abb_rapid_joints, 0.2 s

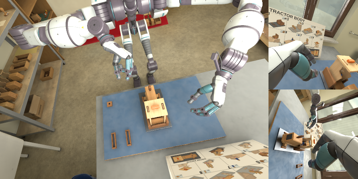R joints 150 59 -96 138 54 -61 23, 665 -123 241, 62 -22 -75, 51 84 17, 14, tips 21 34 154, 23 83 155, 9 54 93. L joints 140 59 -108 99 109 -24 48, 855 172 150, 0 -77 -64, -100 -1 0, 23, tips 21 -36 153, 30 -80 155, 6 -80 155. Torso joints 271. Base. Camera 1094 -40 771, -54 -6 -84, 15 97 -17
T_ROB_R: MoveAbsJ [149.7,59.4,-95.6,137.5,53.7,-61.2,22.9], vmax, fine, tool0;
T_ROB_R: g_MoveTo 14.2;
T_ROB_R: Set_thumb [21.3,33.7,153.5];
T_ROB_R: Set_index [22.7,82.5,155.2];
T_ROB_R: Set_middle [8.9,54.2,93.0];
T_ROB_L: MoveAbsJ [139.7,58.7,-107.9,99.0,109.4,-23.8,48.0], vmax, fine, tool0;
T_ROB_L: g_MoveTo 23.3;
T_ROB_L: Set_thumb [21.5,-36.4,153.2];
T_ROB_L: Set_index [29.8,-79.9,154.6];
T_ROB_L: Set_middle [6.1,-80.2,154.5];
Set_torso [270.7];
Set_base [0.0,0.0,0.0];

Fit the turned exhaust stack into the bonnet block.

Stop;
